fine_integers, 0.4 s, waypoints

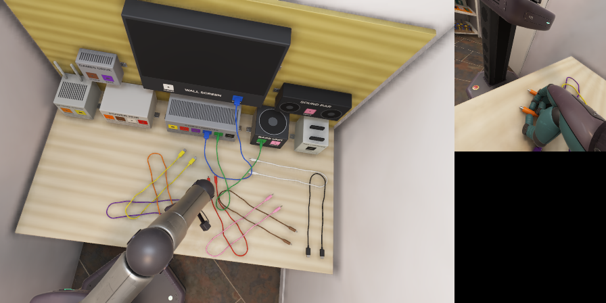R 388 -195 -4, -22 -11 -97, -46 89 0, 1, tips 18 35 107, 19 59 108, 6 43 74, -10 40 66, -21 39 59. Base. Camera 310 -265 1158, 33 -6 -94, 12 -99 11
38789,-19520,-405,6831,-28206,829,53,1791,3528,10660,1852,5851,10838,608,4312,7390,-972,4032,6592,-2141,3929,5941,0,0,0

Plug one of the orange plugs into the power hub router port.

38763,-19537,-570,6832,-28205,834,0,1989,5096,9666,2161,4215,9815,608,4313,7091,-972,4032,6292,-2093,3930,5632,9,1,0
